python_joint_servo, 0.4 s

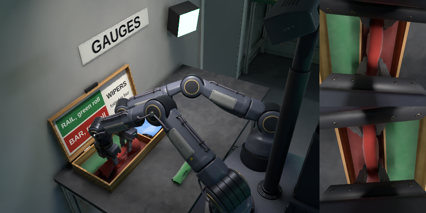R joints -21 78 11 41 -24 69 -56, 616 84 57, 0 12 -99, 100 -1 0, 28. L joints -22 67 -47 63 33 63 -108, 617 179 58, 0 -12 -99, -100 1 0, 29. Torso joints 493. Base. Camera -132 771 1068, 48 -62 -62, -82 -57 -7
right.servo_j([-0.360, 1.357, 0.187, 0.709, -0.423, 1.204, -0.978])
right.gripper.move(0.028)
left.servo_j([-0.383, 1.161, -0.825, 1.103, 0.577, 1.104, -1.886])
left.gripper.move(0.029)
torso.move(0.493)
base.move(0.000, 0.000, 0.000)

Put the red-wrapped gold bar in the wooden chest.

right.servo_j([-0.356, 1.338, 0.182, 0.794, -0.427, 1.143, -0.953])
right.gripper.move(0.019)
left.servo_j([-0.391, 1.153, -0.812, 1.167, 0.584, 1.051, -1.907])
left.gripper.move(0.019)
